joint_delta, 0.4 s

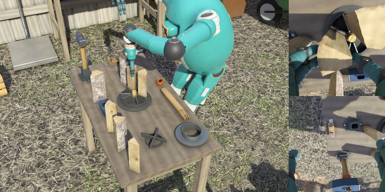R joints 107 75 -46 116 116 -112 -16, 386 -209 1112, 0 1 -100, 0 100 1, 126, tips 0 -75 146, 12 74 147, -12 74 147. L joints 101 58 -76 113 -88 84 152, 437 112 893, -1 -1 -100, 27 96 -2, 52, tips 0 34 145, 12 -36 147, -12 -34 147. Torso joints 431. Base. Camera 944 1445 1879, -31 -71 -63, -91 40 -1

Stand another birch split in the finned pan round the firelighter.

L500500500500500500500511t500507500i500496500m500495500 B500500500
